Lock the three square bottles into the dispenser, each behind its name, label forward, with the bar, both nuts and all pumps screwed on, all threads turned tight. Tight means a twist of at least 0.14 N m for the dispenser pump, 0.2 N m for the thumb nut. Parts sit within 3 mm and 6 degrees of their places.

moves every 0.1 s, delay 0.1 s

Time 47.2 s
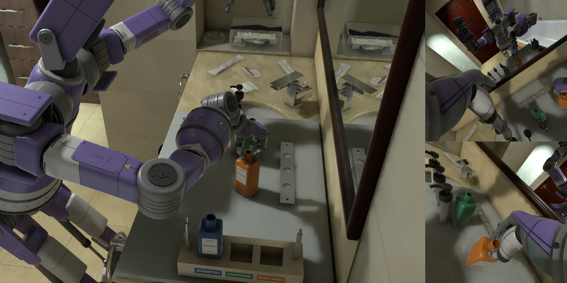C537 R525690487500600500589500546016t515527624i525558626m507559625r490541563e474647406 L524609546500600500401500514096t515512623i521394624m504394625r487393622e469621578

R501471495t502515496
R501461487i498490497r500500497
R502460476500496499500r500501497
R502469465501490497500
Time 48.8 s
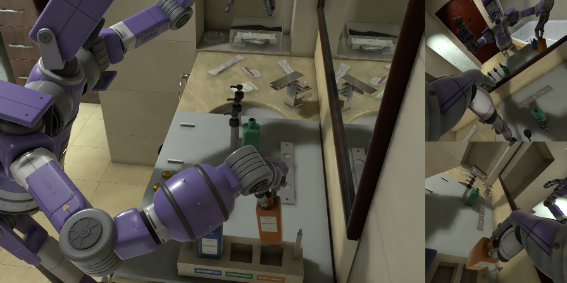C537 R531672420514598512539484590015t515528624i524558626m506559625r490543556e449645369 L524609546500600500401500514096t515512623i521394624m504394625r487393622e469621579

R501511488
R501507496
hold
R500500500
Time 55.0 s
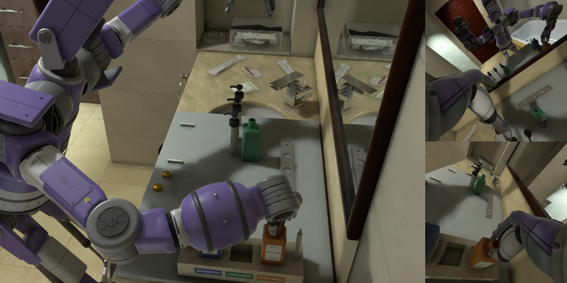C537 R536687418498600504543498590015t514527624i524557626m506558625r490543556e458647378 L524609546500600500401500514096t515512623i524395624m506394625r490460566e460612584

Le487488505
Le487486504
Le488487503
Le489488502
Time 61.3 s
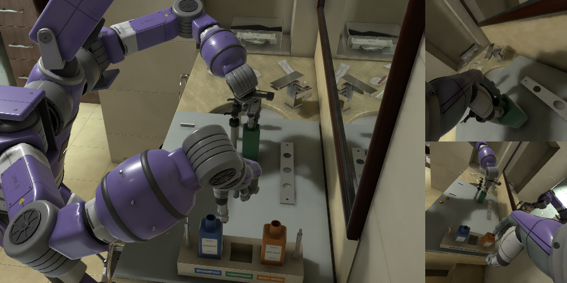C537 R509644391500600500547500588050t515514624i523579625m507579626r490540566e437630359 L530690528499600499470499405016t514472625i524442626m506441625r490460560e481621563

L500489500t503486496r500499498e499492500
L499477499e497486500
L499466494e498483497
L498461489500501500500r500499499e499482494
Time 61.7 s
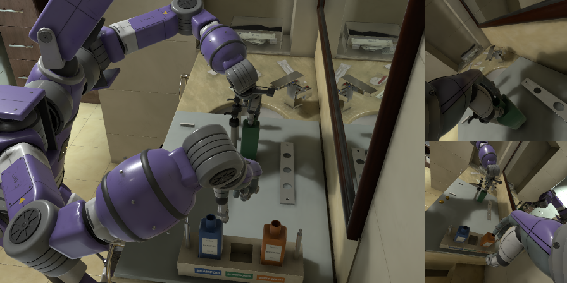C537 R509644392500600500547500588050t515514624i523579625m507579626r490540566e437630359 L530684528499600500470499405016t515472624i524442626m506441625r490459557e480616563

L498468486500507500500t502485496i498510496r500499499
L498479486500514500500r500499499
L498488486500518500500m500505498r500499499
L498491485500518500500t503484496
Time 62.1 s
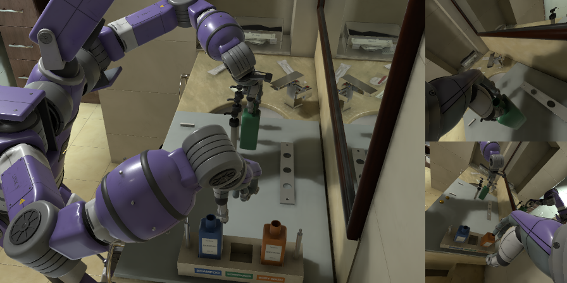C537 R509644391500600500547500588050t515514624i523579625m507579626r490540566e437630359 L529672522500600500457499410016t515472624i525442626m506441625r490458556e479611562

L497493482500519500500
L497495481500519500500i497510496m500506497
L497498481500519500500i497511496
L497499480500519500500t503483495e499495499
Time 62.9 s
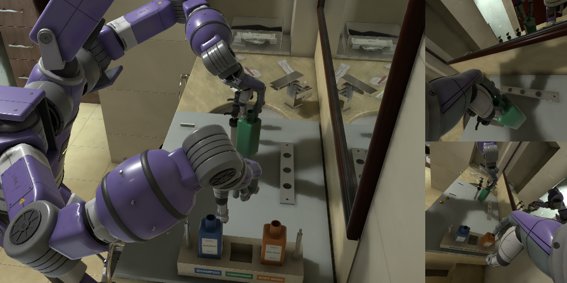C537 R509644391500600500547500588050t515514624i523579625m507579626r490540566e437630359 L526669505500600501415500447016t515472625i524442626m506441625r490457556e479609562

L497500479500519500500
L496500479500519500500
L496500479500519500500e501499497
L497500478499519500500e501499497
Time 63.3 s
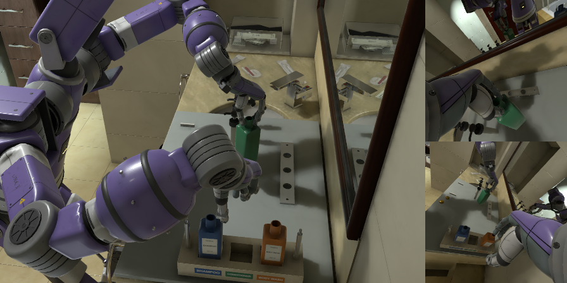C537 R509644391500600500547500588050t515514624i523579625m507579626r490540566e437630359 L525669496500600501404500473015t515472625i525442626m506441625r490457556e479610561

L497500479499519500500e501499497
L496500479500519500500
L496500479500519500500
L497500479499518500500
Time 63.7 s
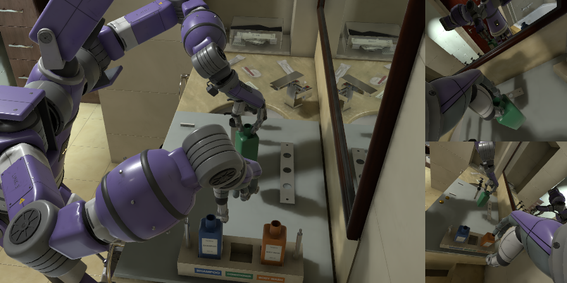C537 R509644392500600500547500588050t515514624i523579625m507579626r490540566e437630359 L523669487500600501400500501015t515472625i525442626m506441625r490457556e480610560

L497500479499519500500
L497500479500519500500
L497500480500519500500
L496499479500519499500e502499496
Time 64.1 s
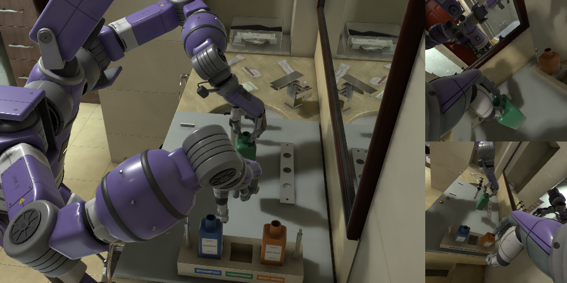C537 R509644392500600500547500588050t515514624i523579625m507579626r490540566e437630359 L522670478500600501404500528015t515472625i525442626m506441625r490457556e481611558

L496499479499519498500i497513495m500505499
L496500479499519498500
L496500479499519498500
L497500479499519497500
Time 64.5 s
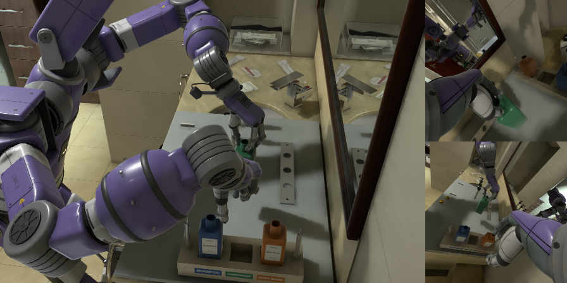C537 R509644391500600500547500588050t515514624i523579625m507579626r490540566e437630359 L520670469502600501416502554015t515472625i525442626m507441626r490457556e483612555

L497500479500519497500
L496500480500518498500
L496500479499519498500e504500490
L496500479499519498500
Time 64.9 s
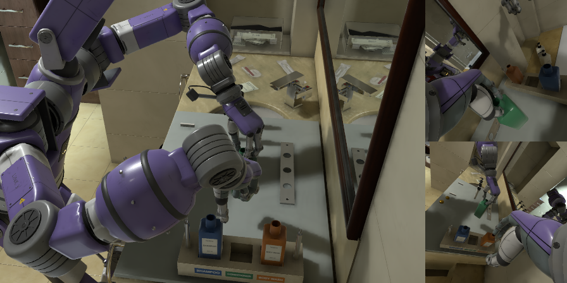C537 R509644391500600500547500588050t515514624i523579625m507579626r490540566e437630359 L519670460506600499434505575015t515472625i525442626m507441626r490457556e485613552

L496499479499519497500
L496500480500519497500
L497500480500518498500
L497501479499519498500
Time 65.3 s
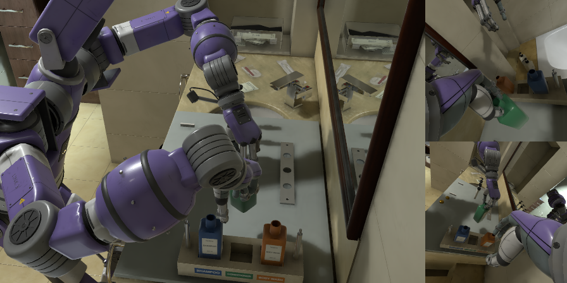C537 R509644392500600500547500588050t515514624i523579625m507579626r490540566e437630359 L517669451509600497458507591015t515472625i525442626m507441626r490457556e487615546

L497500479499519497500
L496500480500519497500
L496500479500519498500
L496501479499519498500
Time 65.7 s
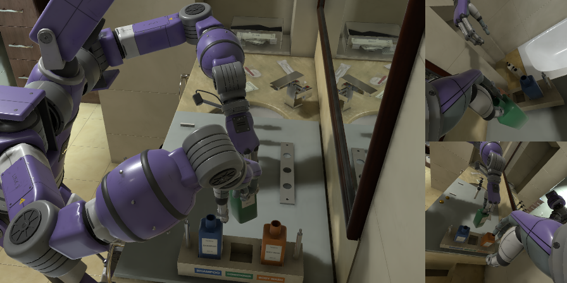C537 R509644392500600500547500588050t515514624i523579625m507579626r490540566e437630359 L516670442511599494485508599015t515472625i525442626m507441626r490457556e490620540

L497501480499519497500
L497501481500518497500e504510480
L497502482500518497500e504510477
L497503482499519497500e503512478
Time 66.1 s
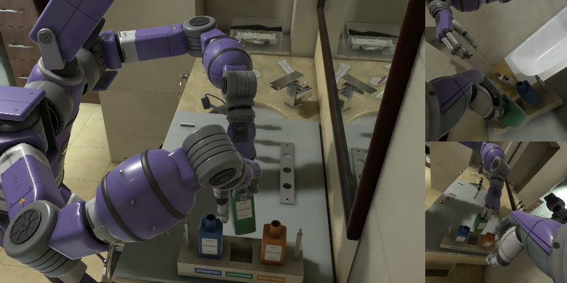C537 R509644392500600500547500588050t515514624i523579625m507579626r490540566e437630359 L515670433512599490513509599015t515472625i525442626m507441626r490457556e492625531

L497505483499519497500
L498507484500517498500
L498511487500512499500
L499513491500505499500
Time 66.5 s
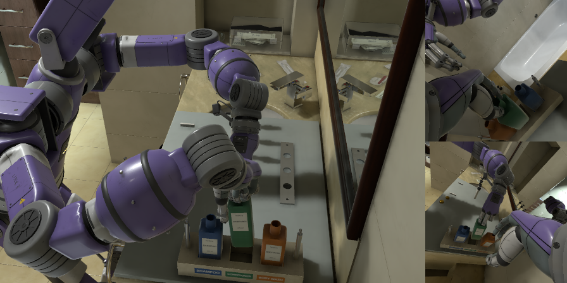C537 R509644391500600500547500588050t515514624i523579625m507579626r490540566e437630359 L514673426512598486538508592015t515472625i525442626m507441626r490457556e493631521

L499509495
L500504498
L500501499
Li496514494m499506497
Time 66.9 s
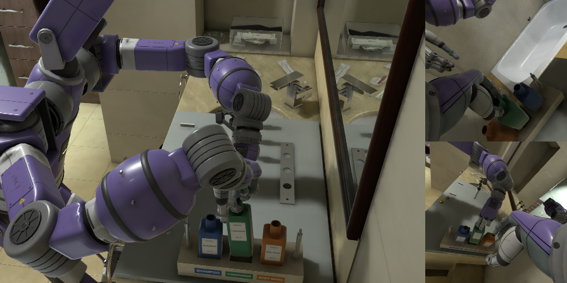C537 R509644392500600500547500588050t515514624i523579625m507579626r490540566e437630359 L513676424512598486540508591015t515472625i525442626m507441626r490457556e492632520

hold
hold
L500500500500499500500
L500501499499497501500
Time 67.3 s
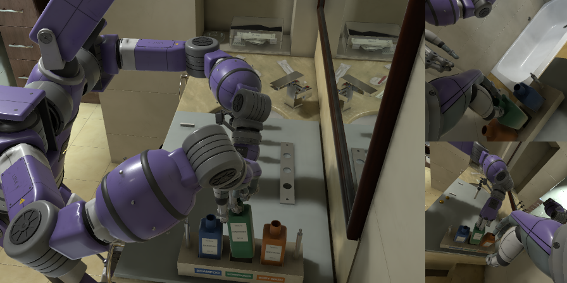C537 R509644391500600500547500588050t515514624i523579625m507579626r490540566e437630359 L513676424513598486540508591015t515472625i523442626m506441625r490457556e492632520

L500503498499496501500
L500505499
L500505500
L500505500
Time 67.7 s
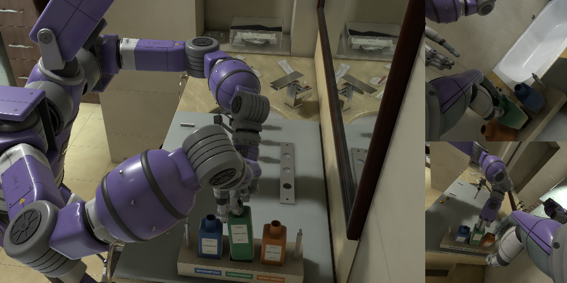C537 R509644391500600500547500588050t515514624i523579625m507579626r490540566e437630359 L513677423512598485536509593015t515472625i523442626m506441625r490457556e492633520

L499504500
L499503501
L498501503501500501500
L498501503
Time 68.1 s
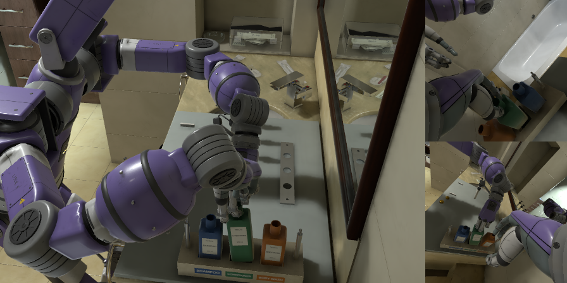C537 R509644391500600500547500588050t515514624i523579625m507579626r490540566e437630359 L513679424512598485536509593015t515472625i523443626m506441625r490457556e492634521

L499501501502500501500m500504498
L501502499502500501500
L502503497502500501500
L502503497502500502500
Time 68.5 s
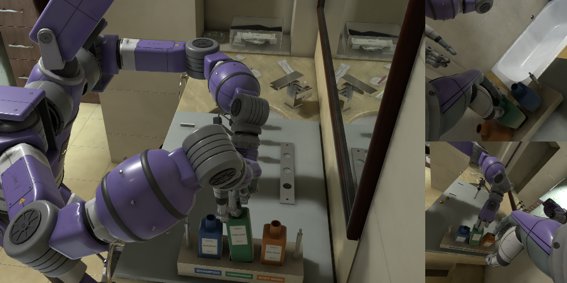C537 R509644392500600500547500588050t515514624i523579625m507579626r490540566e437630359 L513679424511599488536508593015t515473625i523443626m506442625r490457556e492633519

L500500500500500500500
L499501501500500500500
hold
hold
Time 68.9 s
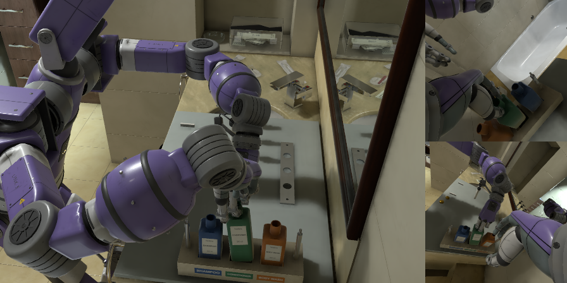C537 R509644392500600500547500588050t515514624i523579625m507579626r490540566e437630359 L513679424510599489536507593015t515473625i523443625m506442625r490457556e492633519

hold
hold
L500496500501500501500
L500491500t502482495i498513495m500503499
L500488499
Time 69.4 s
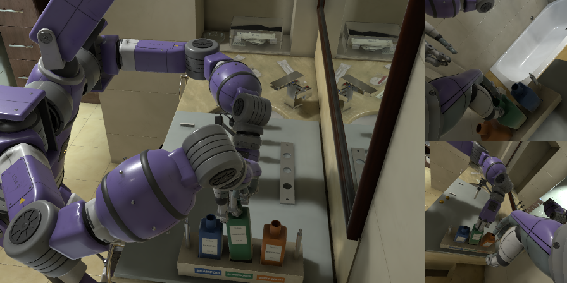C537 R509644391500600500547500588050t515514624i523579625m507579626r490540566e437630359 L513677424509599489536507593016t515473625i523443625m506442625r490457556e492633518

L500489500
L500493500
hold
hold
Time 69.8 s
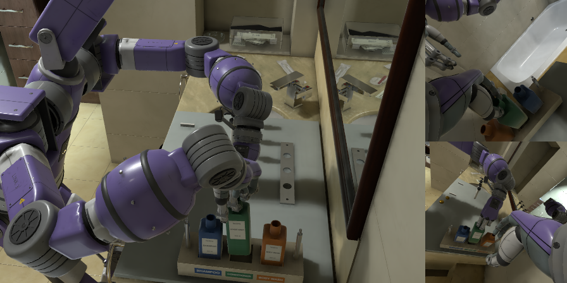C537 R509644391500600500547500588050t515514624i523579625m507579626r490540566e437630359 L513675424509599489536507593016t514473625i523443626m506441625r490457556e492631518

L500500500500500499500
L500501500499500498500
L501503500497500497500
L501505500
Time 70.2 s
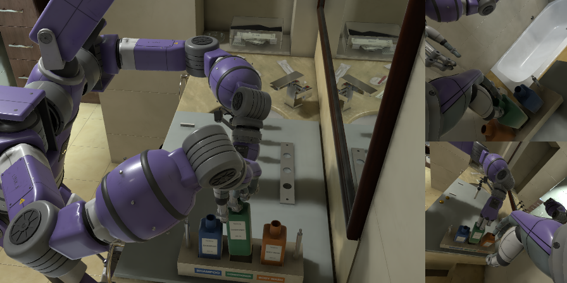C537 R509644391500600500547500588050t515514624i523579625m507579626r490540566e437630359 L513675424511599488536507593016t514473625i523443626m506441625r490457556e492632520

L501506500499500499500
L500506499
L499505500
L499503501501500500500
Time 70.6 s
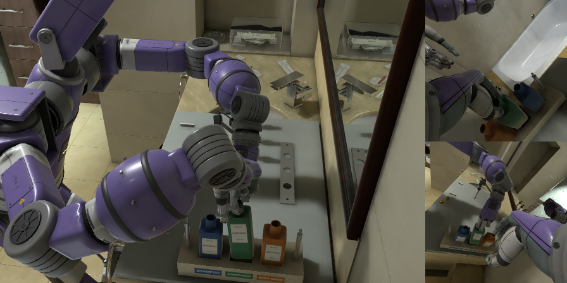C537 R509644391500600500547500588050t515514624i523579625m507579626r490540566e437630359 L513678424512598487536508593016t514473625i523443626m506441625r490457556e492633520

L499501502
L498500502501500501500
L498500502501500501500
L500501500502500501500
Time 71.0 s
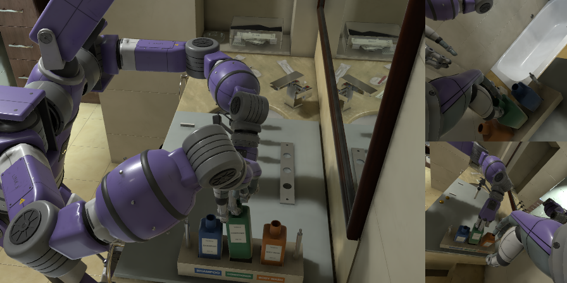C537 R509644391500600500547500588050t515514624i523579625m507579626r490540566e437630359 L513678425511599488536507593016t514473625i523443626m506441625r490457556e492633520

L502502498502500502500
L502503497502500502500
L502503497502500501500
L503504497502500501500
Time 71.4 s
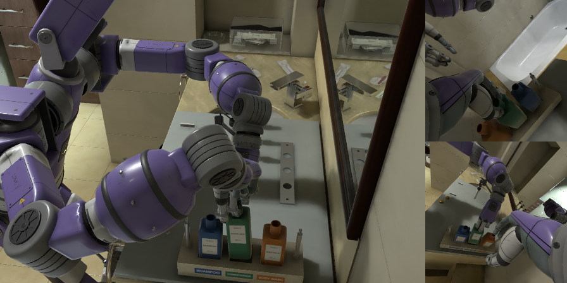C537 R509644391500600500547500588050t515514624i523579625m507579626r490540566e437630359 L513678424509599491536505593015t514472625i523443626m506441625r490457556e492633517

L503505497502500502500
L500500501500500500500
L498500503500500499500
hold
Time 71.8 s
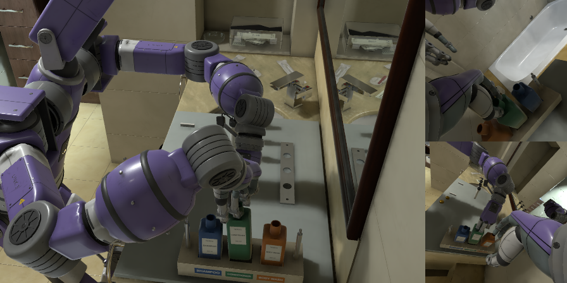C537 R509644391500600500547500588050t515514624i523579625m507579626r490540566e437630359 L513678424509599492536504593015t514472625i523443626m506441625r490457556e492633517

hold
hold
Lt504482495
L500500500501500501500
L500495500
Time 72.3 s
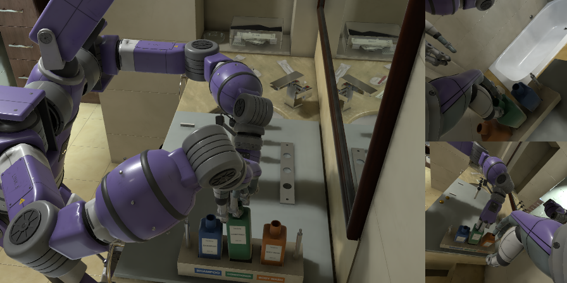C537 R509644392500600500547500588050t515514624i523579625m507579626r490540566e437630359 L513678424508599493536504593016t514472625i523443626m506441625r490457556e492633516

L501490500
L501488500
L500489500
hold
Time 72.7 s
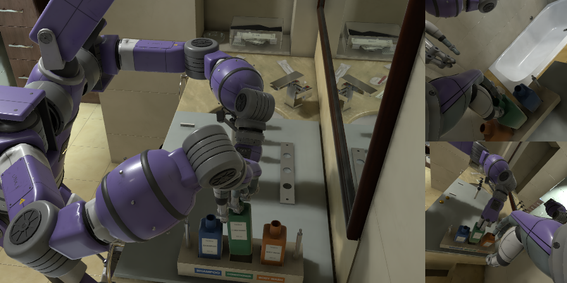C537 R509644392500600500547500588050t515514624i523579625m507579626r490540566e437630359 L513674424508599493536504593016t515472625i523443626m506441625r490457556e492631516

L500497500
hold
hold
hold
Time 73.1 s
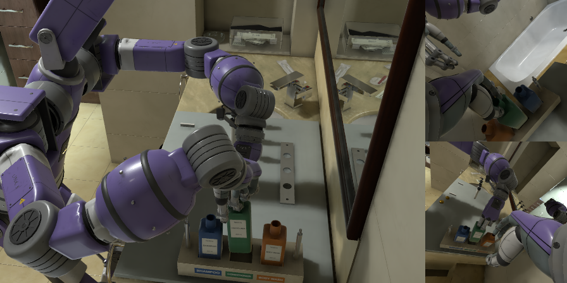C537 R509644391500600500547500588050t515514624i523579625m507579626r490540566e437630359 L513673424508599493536504593016t515472625i523443626m506441625r490457556e492631516

hold
L500502500499500500500
L500504500498500499500
L499504500498500499500
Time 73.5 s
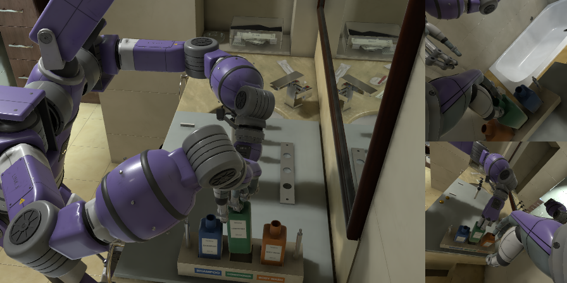C537 R509644391500600500547500588050t515514624i523579625m507579626r490540566e437630359 L513674424508599492536505593016t515472625i523443626m506441625r490457556e492631517

L499504500498501499500
L499505499498501499500
L500505499498500499500
L500505500
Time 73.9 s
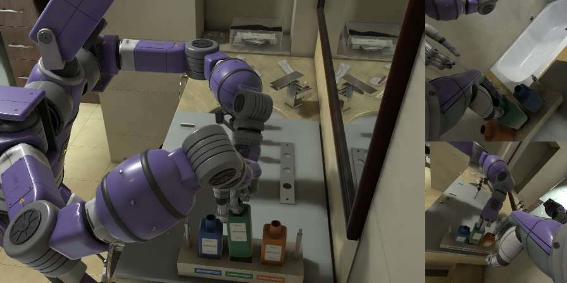C537 R509644391500600500547500588050t515514624i523579625m507579626r490540566e437630359 L513676423510599489537507593016t515472625i523443626m506441625r490457556e492633518

L500505500
L500505500
L500505500t504482495m500503499
L499503501
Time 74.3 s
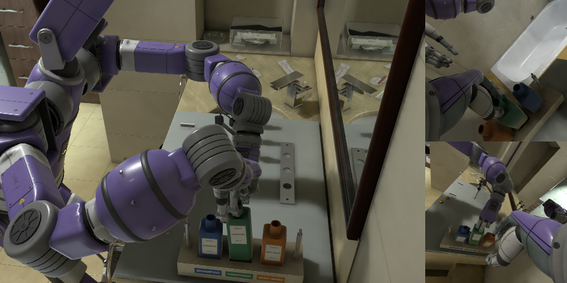C537 R509644391500600500547500588050t515514624i523579625m507579626r490540566e437630359 L513678423510599488536507593016t515472625i523443626m506441625r490457556e492634518

L498501502501500500500
L498500503501500501500
L499501502501500501500
L500502500502500501500
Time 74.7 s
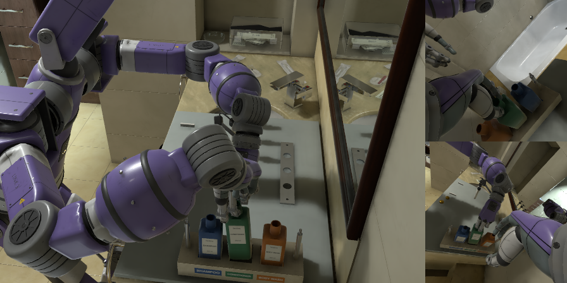C537 R509644391500600500547500588050t515514624i523579625m507579626r490540566e437630359 L513679424509599490536506593016t515472625i523443626m506441625r490457556e492635519

L501502498502500502500
L502502497502500502500
L502503497502501501500
L503503497502500501500
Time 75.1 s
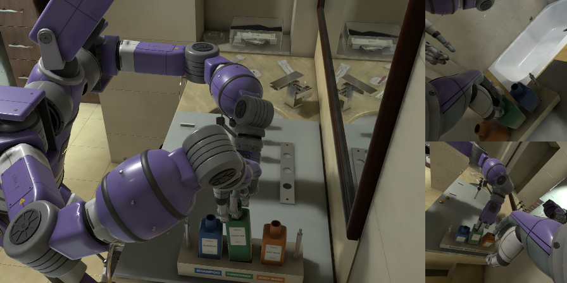C537 R509644391500600500547500588050t515514624i523579625m507579626r490540566e437630359 L513680423507599493537504593016t515472625i523443626m506441625r490457556e492635515

L502502497502500501500
L502502496502500501500
L503503496502500501500
L503504497502500502500
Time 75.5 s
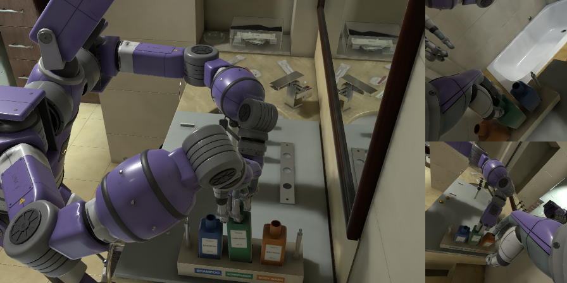C537 R509644391500600500547500588050t515514624i523579625m507579626r490540566e437630359 L514681422505600495537502593016t515472625i523443626m506441625r490457556e492635511

L502503497502500502500
L502503496502500501500
L503503496502500501500
L503503497502500501500
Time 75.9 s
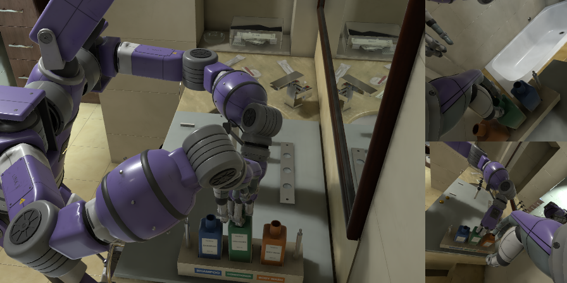C537 R509644391500600500547500588050t515514624i523579625m507579626r490540566e437630359 L515683421502600498537501593016t515472625i523443626m506441625r490457556e491635507

L502503497502500501500
L502504498
L501504498
L501504499501500501500
